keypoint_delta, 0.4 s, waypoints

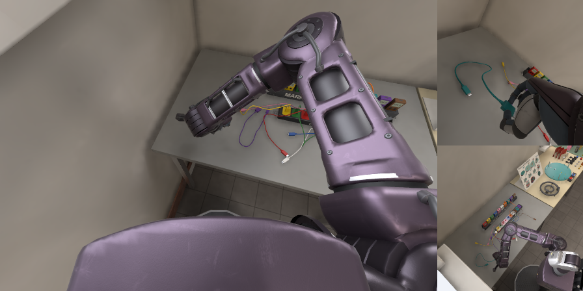R -4 528 343, 2 100 4, 51 -4 86, 6, tips 14 25 90, 16 50 92, 6 38 53, -8 36 47, -18 35 43. Base. Head 0 63. Camera 1434, 0 89 45, 100 0 0

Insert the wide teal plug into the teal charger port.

R590475432510499504485500499t501508496i501492496m500500500r500500500l501499501 E501500
